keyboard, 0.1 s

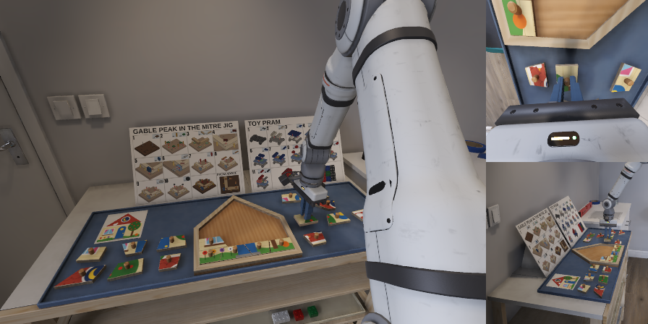R 200 493 574, 0 100 0, -32 0 95, 12. Camera 548, 0 47 89, 100 1 0

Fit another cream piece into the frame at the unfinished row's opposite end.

> a5 r6 s3 e10 x12
